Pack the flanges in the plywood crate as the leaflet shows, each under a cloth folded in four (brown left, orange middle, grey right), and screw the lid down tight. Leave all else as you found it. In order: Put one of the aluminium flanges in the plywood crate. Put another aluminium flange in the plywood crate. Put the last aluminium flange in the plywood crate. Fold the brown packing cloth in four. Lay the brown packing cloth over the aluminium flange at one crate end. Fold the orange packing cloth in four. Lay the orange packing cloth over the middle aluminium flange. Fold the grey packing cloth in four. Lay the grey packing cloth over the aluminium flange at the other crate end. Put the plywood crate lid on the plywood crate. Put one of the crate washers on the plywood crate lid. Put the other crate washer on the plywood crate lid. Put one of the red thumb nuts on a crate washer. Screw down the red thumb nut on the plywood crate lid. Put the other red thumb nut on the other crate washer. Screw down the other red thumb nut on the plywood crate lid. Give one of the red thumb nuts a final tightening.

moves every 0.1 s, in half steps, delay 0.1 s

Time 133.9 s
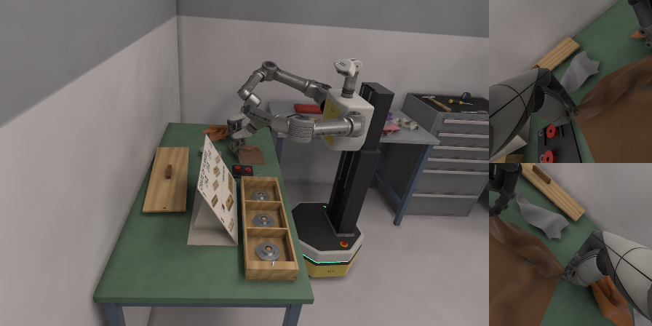C530 R500697665500600500403500474000t517542635i518556636m507549568r489547560e549619752 L506698617500600500600500508000t518456633i518442634m507452568r489453560e571627542

R528488505t504532486 L528484503500504500500t502476489
R528490505500502500500t504532486 L528486503t502476489
R528492503500502500500t504532485 L528490503500504498500t502477489
R528496503t504532485 L528494503t502477489
R526500505500502500500t504532485 L528500503498502500500t502477489
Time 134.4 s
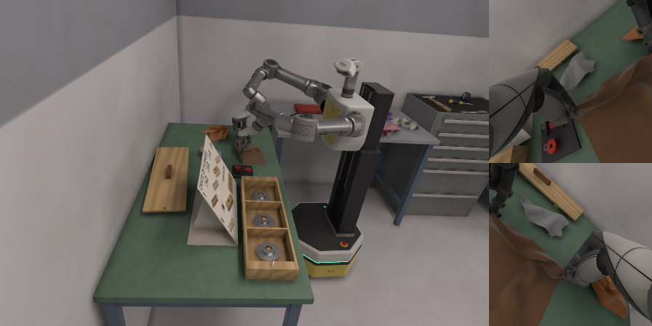C530 R507695666500600500403500476000t517542635i518556636m507549568r489547560e550617754 L513695617500600500600500506000t518456633i518442634m507452568r489453560e573625540

R526504505t504532486 L528502503t502476489
R526506503500502498500t504532486 L526506503500502500500t502477489
R528510503502504498500t504532485 L526510503t502477489
R526514503t504532485 L526514503500502498500t502477489
R526516501500502500500t504532485 L526516503t502476489
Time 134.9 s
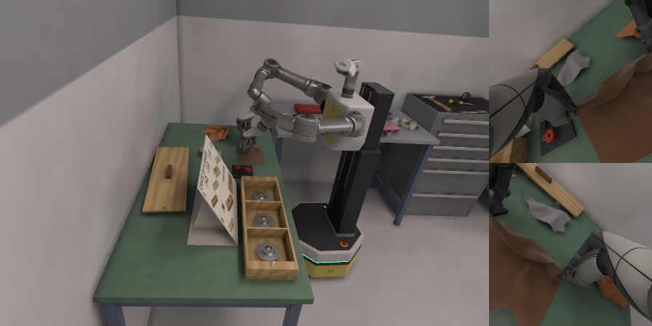C530 R513697667500600500402500478000t517542635i518556636m507549568r489547560e550617754 L520697618500600500600500504000t518456633i518442634m507452568r489453560e574625539

R526516503500502500500t504532486 L526516503500502500500t502477489
R526518505500502500500t504532486 L526516505t502477489
R526518503500502500500t504532486 L526518503500502500500t502477489
R524516503500502500500t504532485e497504494 L526518503t502477489
R520514502500502500500t504532485 L522514502500502500500t502476489
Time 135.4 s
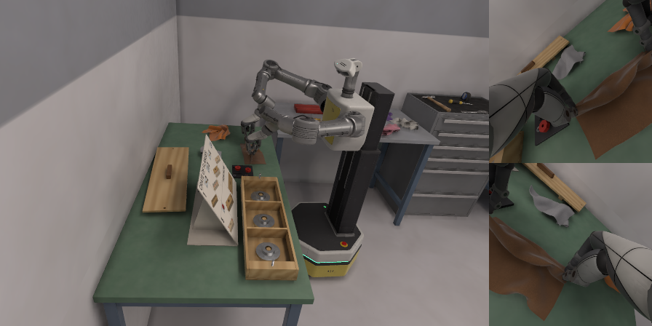C530 R519702667500600500402500480000t517542635i518556636m507549568r489547560e550619754 L526702619500600500600500503000t518456633i518442634m507452568r489453560e574628538

R518510502t504532485 L518510504t502476489
R514508504500502500500t504532486 L514506504t502477489
R510506503t504532486 L510504503t502477489
R506502501t504532486 L506502501t502477489
Rt504532485 Lt502476489
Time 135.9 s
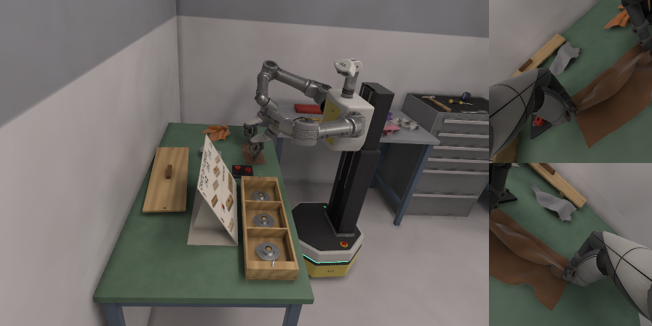C530 R523705668500600500402500481000t517542635i518556636m507549568r489547560e549620753 L530705619500600500600500502000t518456633i518442634m507452568r489453560e574629538

Rt504532485 Lt502476489
Rt504532485 Lt502477489
Rt504532486 Lt502477489
Rt504532486 Lt502477489
Rt504532486 Lt502476489
Rt504532485 Lt502476489
Rt504532485 Lt502477489
Rt504532486 Lt502477489
Rt504532486 Lt502477489
Rt504532486 Lt502476489
Rt504532485 Lt502476489
Rt504532485 Lt502477489
Rt504532486 Lt502477489
Rt504532486 Lt502477489
Rt504532486 Lt502476489
Rt504532485 Lt502476489
Rt504532485 Lt502477489
Rt504532486 Lt502477489
Rt504532486 Lt502477489
Rt504532486 Lt502476489
Rt504532485 Lt502476489
Rt504532485 Lt502477489
Rt504532486 Lt502477489
Rt504532486 Lt502477489
Rt504532486 Lt502476489
Rt504532485 Lt502476489
Rt504532485 Lt502477489
Rt504532486 Lt502477489
Rt504532486 Lt502477489
Rt504532486 Lt502476489
R500492500t504532485 L500492502t502476489
R496484502t504532485 L496484502t502477489
R494474503t504532486 L492474503t502477489
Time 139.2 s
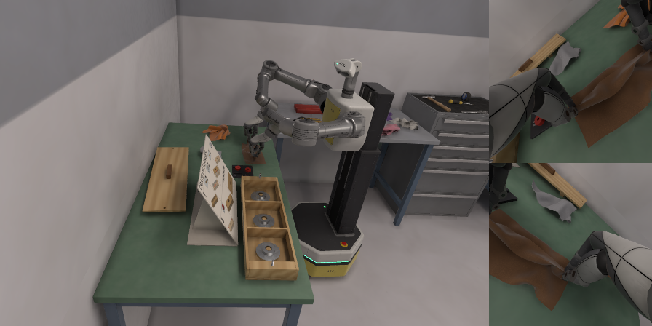C530 R522703668500600500402500481000t517542635i518556636m507549568r489547560e550619754 L529703619500600500600500502000t518456633i518442634m507452568r489453560e574628538

R489466505t504532486 L488466503t502477489
R487456505t504532486 L485456504500502500500t502476489
R483448504500498500500t504532485 L481450506t502476489
R483446504t504532485 L479446506t502476489
R481446506t504532486 L479448506t502477489
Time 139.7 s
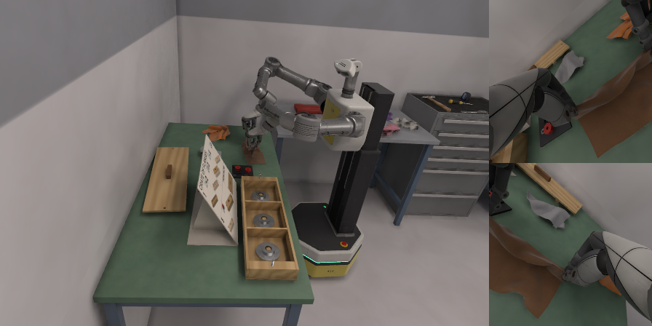C530 R518692669500600500402500480000t517542635i518556636m507549568r489547560e553613757 L524692621500600500600500501000t518456633i518442634m507452568r489453560e574622539

R481446506502498500500t504532486 L479448506500502502500t502477489
R481446504t504532486 L479446506t502476489
R482448502t504532485 L477446504t502476489e501474508
R480448502t504532485 L476448501t502476489
R476448501t504532486 L476448501t502477489
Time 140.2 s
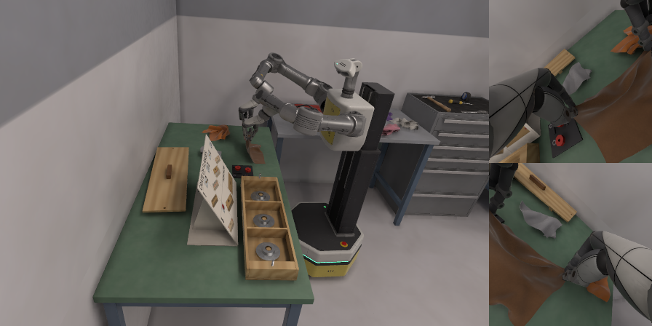C530 R512678670500600501402500479000t517542635i518556636m507549568r489547560e556607758 L518678622500600500600500500000t518456633i518442634m507452568r489453560e575615541

R476448499t504532486 L476450499t502477489
R474450499t504532486e505482494 L474450497t502476489
R472450497t504532485 L472450497t502476489
R472452497500500502500t504532485 L472452497t502476489
R470456497t504532486 L470454497t502477489
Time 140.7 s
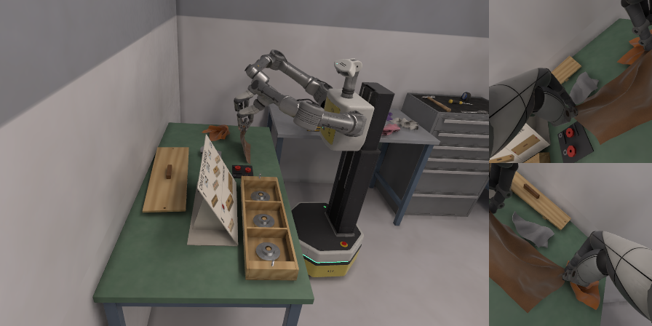C530 R505665670500600501402500479000t517542635i518556636m507549568r489547560e557603757 L510665621500600500600500500000t518456633i518442634m507452568r489453560e575611543

R466462496t504532486 L466462496t502477489
R462470494t504532486 L462470496t502476489
R456480495t504532485 L456480495t502476489
R452490495t504532485 L452488495t502476489
R454496495t504532486 L454494495t502477489
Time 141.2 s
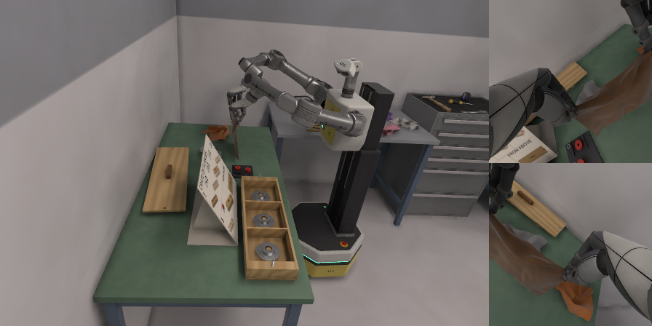C530 R493658668500600501402500479000t517542635i518556636m507549568r489547560e555603753 L498658620500600500600500500000t518456633i518443634m507452568r489453560e572610547

R462498496t504532486 L462496496t502477489
R472498497t504532486 L472498497t502476489
R482498498t504532485 L482498498t502476489
R492498499t504532485 L492498499t502476489
Rt504532486 Lt502477489
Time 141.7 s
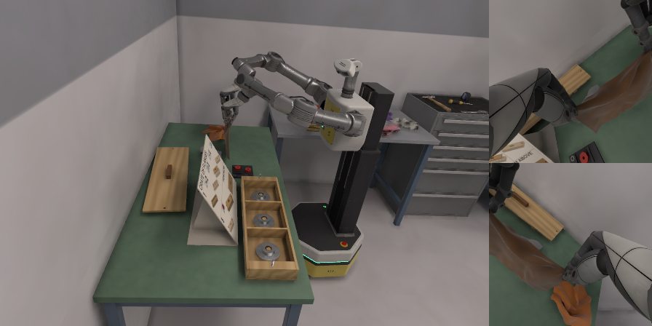C530 R485658668500600501402500479000t517542635i518556636m507549568r489547560e553605750 L491658619500600500600500500000t518456633i518443634m507452568r489453560e570612550

Rt504532486 L502498500t502477489
Rt504532486 Lt502476489
Rt504532485 Lt502476489
Rt504532485 Lt502476489
Rt504532486 Lt502477489
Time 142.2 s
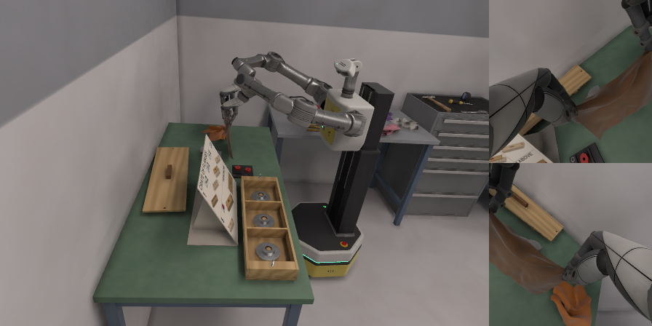C530 R485658668500600501402500479000t517542635i518556636m507549568r489547560e553605750 L491658619500600500600500500000t518456633i518443634m507452568r489453560e570612550

Rt504532486 Lt502477489
Rt504532486 Lt502476489
Rt504532485 Lt502476489
Rt504532485 Lt502476489
Rt504532486 Lt502477489
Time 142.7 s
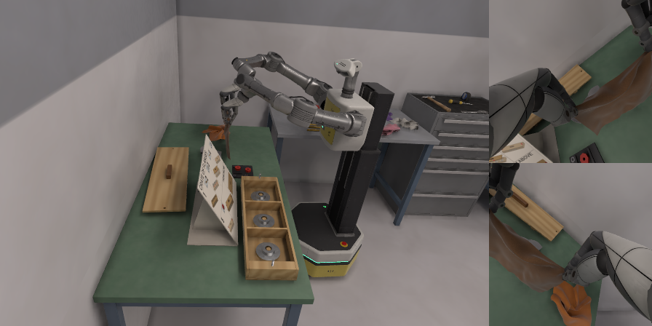C530 R485658668500600501402500479000t517542635i518556636m507549568r489547560e553605750 L491658619500600500600500500000t518456633i518443634m507452568r489453560e570612550

Rt504532486 Lt502477489
Rt504532486 Lt502477489
Rt504532485 Lt502477489
Rt504532485 Lt502477489
Rt504532486 Lt502477490
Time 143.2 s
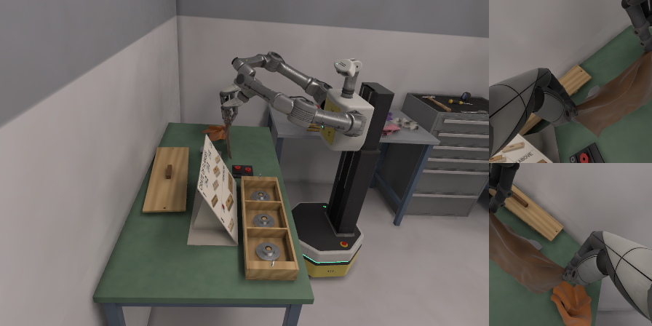C530 R485658668500600501402500479000t517542635i518556636m507549568r489547560e553605750 L491658619500600500600500500000t518456633i518443634m507452568r489453560e570612550

Rt504532486 Lt502477490
Rt504532486 Lt502477489
Rt504532485 Lt502477489
Rt504532485 Lt502477489
Rt504532486 Lt502477489
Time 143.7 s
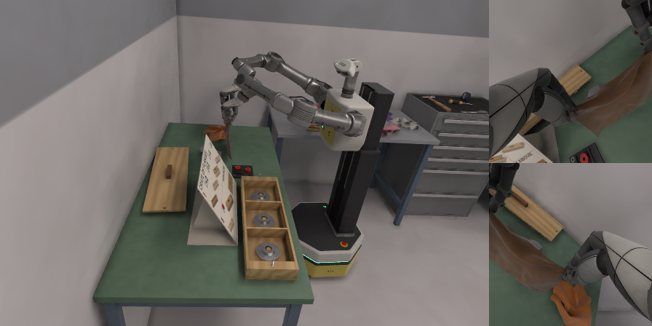C530 R485658668500600501402500479000t517542635i518556636m507549568r489547560e553605750 L491658619500600500600500500000t518456633i518443634m507452568r489453560e570612550

Rt504532486 Lt502477489
Rt504532486 Lt502477489
Rt504532485 Lt502477489
Rt504532485 Lt502477489
Rt504532486 Lt502477489
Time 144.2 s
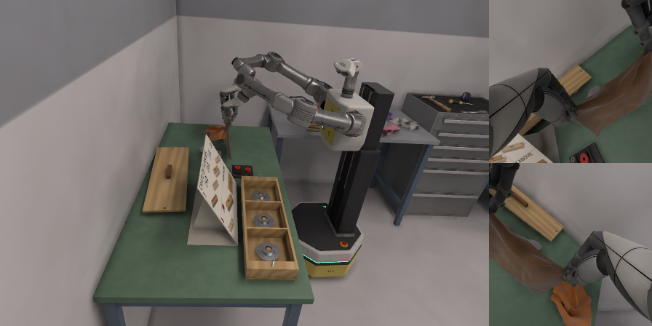C530 R485658668500600501402500479000t517542635i518556636m507549568r489547560e553605750 L491658619500600500600500500000t518456633i518443634m507452568r489453560e570612550

Rt504532486 Lt502477489
Rt504532486 Lt502477489
Rt504532485 Lt502477489
Rt504532485 Lt502477489
Rt504532486 Lt502477489
Rt504532486 Lt502477489
Rt504532486 Lt502477489
Rt504532485 Lt502477489
R506500501t504532485 L506502501t502477489
R512504501t504532486 L512506499t502477489
R518510504t504532486 L518510500t502477489
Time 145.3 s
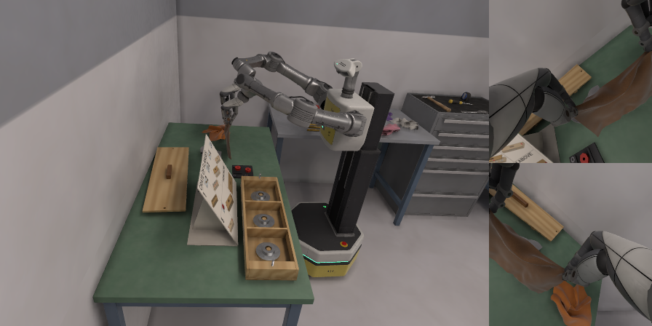C530 R486658668500600501402500479000t517542635i518556636m507549568r489547560e553605750 L491659619500600500600500500000t518456633i518443634m507452568r489453560e570612549

R522512504t504532486 L522512500t502477489
R526516505498500500500t504532485 L526516501t502477489
R528520505t504532485 L528520501t502477489
R530522505t504532486 L530520501500500498500t502477489
R530522503t504532486 L530522501t502477489
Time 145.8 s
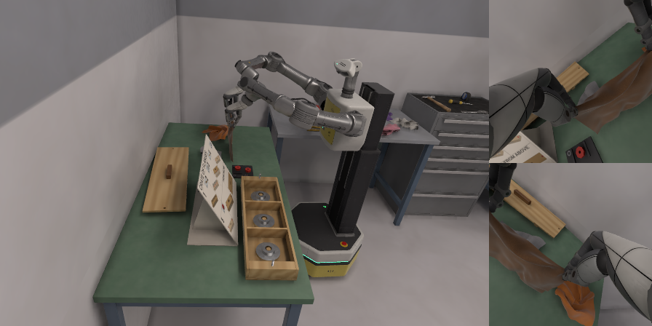C530 R492663669500600500402499479000t517542635i518556636m507549568r489547560e554606754 L497663619500600500600500500000t518456633i518443634m507452568r489453560e572613546

R530522503t504532486 L528522501t502477489
R528522503t504532485e501502506 L528524501t502477489
R528522503t504532485e502502504 L528524501t502477489
R528522503t504532486e500506504 L528524503t502477489
R528524503t504532486e500508504 L528524503t502477489
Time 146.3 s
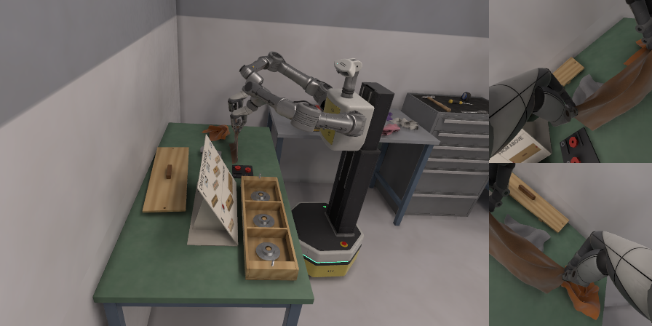C530 R499670670499600499402499479000t517542635i518556636m507549568r489547560e555606757 L504670620500600500600500500000t518456633i518443634m507452568r489453560e573615543

R528524503t504532486 L528524503t502477489
R528524503t504532485 L528524503t502477489
R528524503t504532485 L528522503t502477489
R528524503500500498500t504532486 L528524503t502477489
R528524503t504532486 L528524503t502477489e500504498
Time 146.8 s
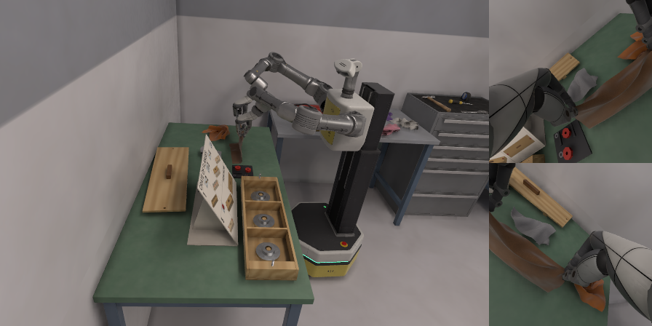C530 R506677671500600500402500479000t517542635i518556636m507549568r489547560e556608758 L511677621500600500600500500000t518456633i518443634m507452568r489453560e574617541

R528524503t504532486 L528524503t502477489
R528524503t504532485 L528524503t502477489
R528524503t504532485 L528524503t502477489
R528524503t504532486 L528524503t502477489
R528524503t504532486 L528524503t502477489
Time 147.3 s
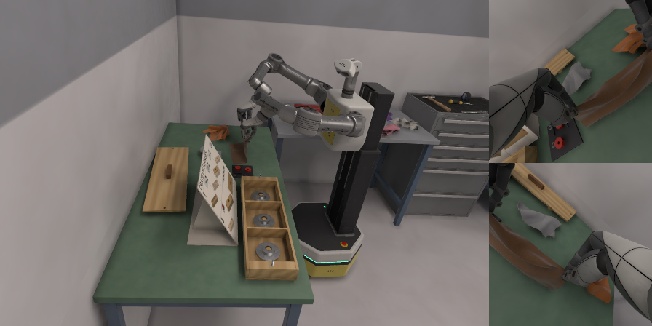C530 R513684671500600500402500479000t517542635i518556636m507549568r489547560e556610760 L518684621500600500600500500000t518456633i518443634m507452568r489453560e575618540

R528524501t504532486 L528524503t502477489
R528524501t504532485 L528524503t502477489
R528524503t504532485 L528524503t502477489
R528524503t504532486 L528524503t502477489
R526524503t504532486 L528524503t502477489
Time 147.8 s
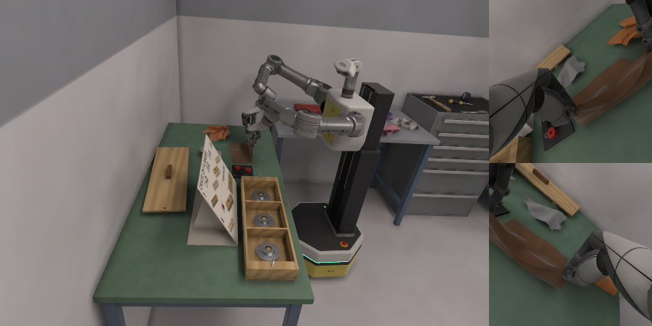C530 R520691672500600500402500479000t517542635i518556636m507549568r489547560e555612760 L525691622500600500600500500000t518456633i518443634m507452568r489453560e574621540

R524520503t504532486 L524520503t502477489
R520516502t504532485 L520516502t502477489
R516512502t504532485 L514512502t502477489
R512508499t504532486 L512508501t502477489
Rt504533486 Lt502477489
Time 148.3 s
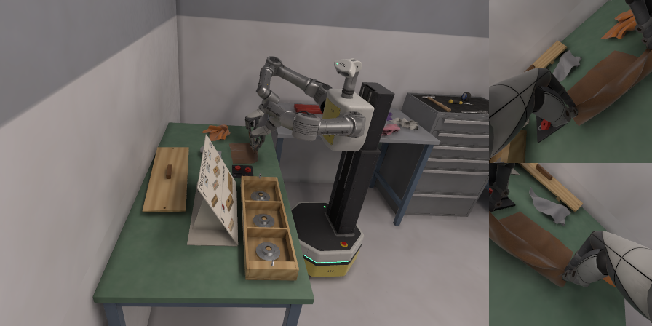C530 R525696673500600500402500479000t517542635i518556636m507549568r489547560e554614760 L530696622500600500600500500000t518456633i518443634m507452568r489453560e574623540

Rt504532486 Lt502477489
Rt504532485 Lt502477489
Rt504532485 Lt502477489
Rt504532485 Lt502477489
Rt504532485 Lt502477489
Rt504533485 Lt502477489
Rt504533486 Lt502477489
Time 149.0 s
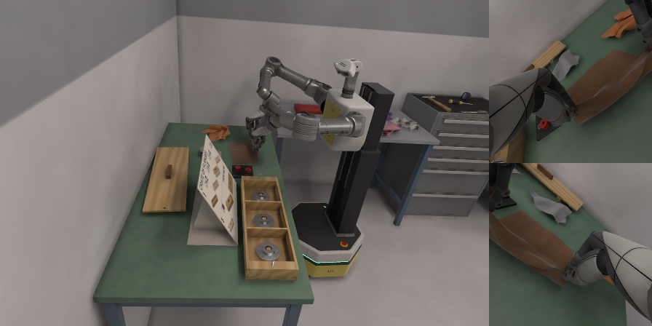C530 R525696672500600500402500479000t517542635i518556636m507549568r489547560e554614760 L530696623500600500600500500000t518456633i518443634m507452568r489453560e574623540

Rt504533486 Lt502477489
Rt504533485 Lt502477489
Rt504532485 Lt502477489
Rt504532485 Lt502477489
Rt504532485 Lt502477489
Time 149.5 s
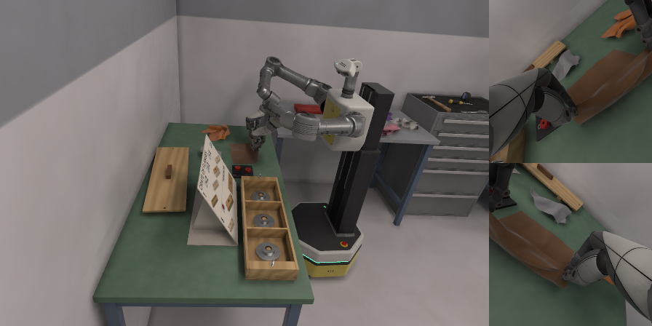C530 R525696672500600500402500479000t517542635i518556636m507549568r489547560e554614760 L530696623500600500600500500000t518456633i518443634m507452568r489453560e574623540

Rt504532485 Lt502477489
Rt504532485 Lt502477489
Rt504532485 Lt502477489
Rt504532485 Lt502477489
Rt504532486 Lt502477489
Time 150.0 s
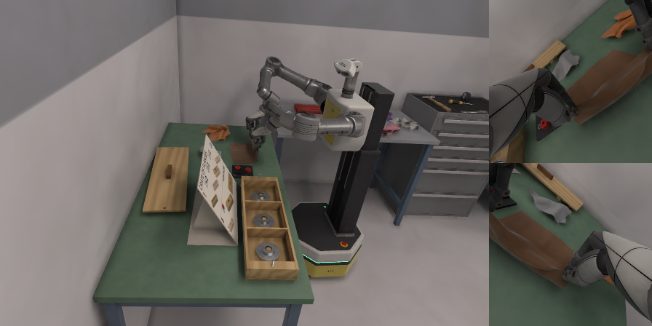C530 R525696672500600500402500479000t517542635i518556636m507549568r489547560e554614760 L530696623500600500600500500000t518456633i518443634m507452568r489453560e574623540

Rt504532486 Lt502477489
Rt504532486 Lt502477489
Rt504532485 Lt502477489
Rt504532485 Lt502477489
Rt504532486 Lt502477489
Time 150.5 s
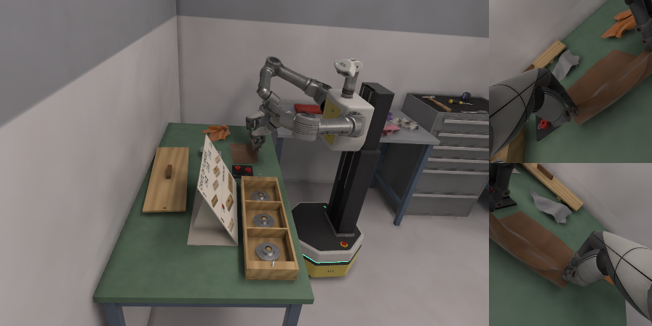C530 R525696672500600500402500479000t517542635i518556636m507549568r489547560e554614760 L530696623500600500600500500000t518456633i518443634m507452568r489453560e574623540

Rt504533486 Lt502477489
Rt504533486 Lt502477489
Rt504532485 Lt502477489
Rt504532485 Lt502477489
Rt504532485 Lt502477489
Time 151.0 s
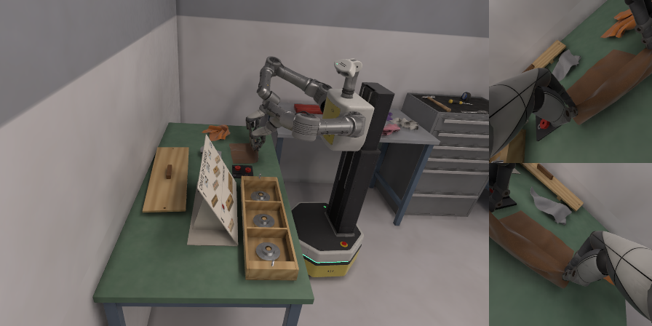C530 R525696672500600500402500479000t517542635i518556636m507549568r489547560e554614760 L530696623500600500600500500000t518456633i518443634m507452568r489453560e574623540

Rt504532485 Lt502477489
Rt504532485 Lt502477489
Rt504532485 Lt502477489
Rt504532486 Lt502477489
Rt504532486 Lt502477489
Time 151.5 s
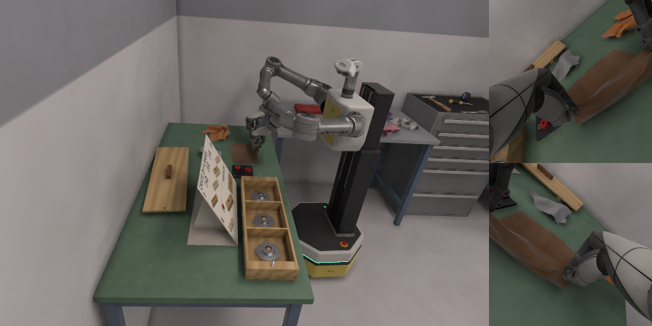C530 R525696672500600500402500479000t517542635i518556636m507549568r489547560e554614760 L530696623500600500600500500000t518456633i518443634m507452568r489453560e574623540

Rt504532486 Lt502477489
R498500500t504532485 L498500500t502477489
R492500499t504532485 L494500499t502477489
R488500499t504532485 L488500499500498502500t502477489
R484502496500498502500t504532486 L486500496500496502500t502477489
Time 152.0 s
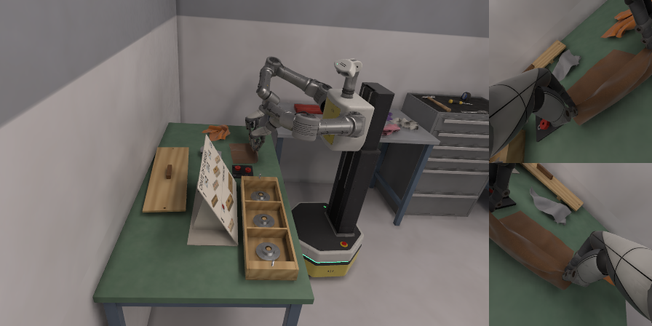C530 R524696672500600500402500479000t517542635i518556636m507549568r489547560e554615759 L529696622500600500600500500000t518456633i518443634m507452568r489453560e573624540

R480502496t504532486 L482502496500494500500t502477489
R476502495t504532486 L478504496500494500500t502477490
R474504495t504532485e493502489 L478506496t502477490
R476506495t504532485 L478508496500496502500t502477489
R476508495t504532485 L480508496t502477489
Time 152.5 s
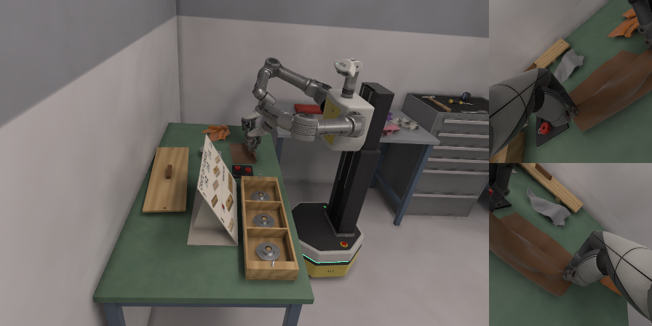C530 R517698671500600500402500479000t517542635i518556636m507549568r489547560e552615758 L523698621500600500600500504000t518456633i518443634m507452568r489453560e572625541

R478510496t504532486 L480510496500498500500t502476489
R478512496t504532486 L480512496500498500500t502476489
R478514496t504532486 L482514496t502476489
R478514498t504532485 L482514498500498502500t502476489
R478514498t504532485 L482514498t502476489
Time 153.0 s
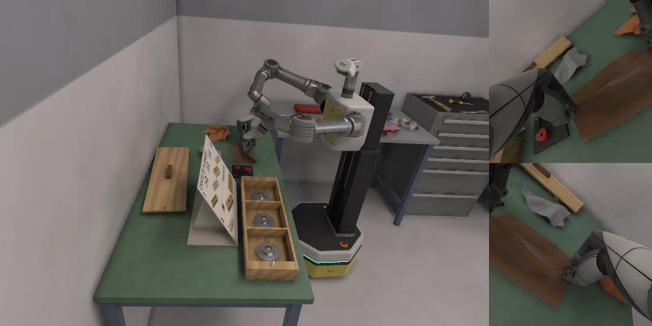C530 R511701670500600500402500479000t517542635i518556636m507549568r489547560e550619756 L518701620500600500600500507000t518456633i518442634m507452568r489453560e571628542

R480514496t504532485 L482514496500498500500t502476489
R480514496t504532486 L482514496500496500500t502476489
R480514496t504532486 L480512496t502476489
R478514498t504532486 L482512498t502476489
R478514498t504532485 L482514498500498502500t502476489
